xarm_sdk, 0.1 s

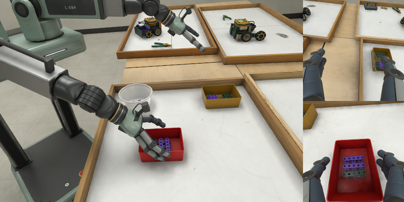R 718 194 51, 52 53 -67, 71 -70 0, 113, tips 0 -66 145, 12 64 147, -12 64 147. L 550 603 197, 51 56 -65, 74 -67 0, 126, tips 0 75 145, 12 -74 146, -12 -74 147. Camera 1048 -123 524, -61 54 -58, 70 71 -8
right.set_servo_cartesian([718.0, 194.4, 50.6, -179.9, -47.8, 45.1])
right.set_gripper_position(760)
right.move_thumb(0.0, -66.1, 145.4)
right.move_index(11.5, 64.0, 147.1)
right.move_middle(-11.5, 63.6, 146.9)
left.set_servo_cartesian([549.8, 603.2, 197.3, 179.7, -49.2, 47.8])
left.set_gripper_position(850)
left.move_thumb(0.0, 75.1, 145.4)
left.move_index(11.5, -74.3, 146.5)
left.move_middle(-11.5, -74.2, 146.6)

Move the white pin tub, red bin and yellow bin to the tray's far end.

right.set_servo_cartesian([723.4, 199.7, 37.7, -179.9, -47.8, 45.1])
right.set_gripper_position(718)
right.move_thumb(0.0, -63.8, 146.2)
right.move_index(11.5, 60.0, 147.1)
right.move_middle(-11.5, 59.6, 146.9)
left.set_servo_cartesian([549.5, 603.2, 197.5, 179.7, -49.3, 47.8])
left.move_thumb(0.0, 75.0, 145.4)
left.move_index(11.5, -74.2, 146.5)
left.move_middle(-11.5, -74.1, 146.7)
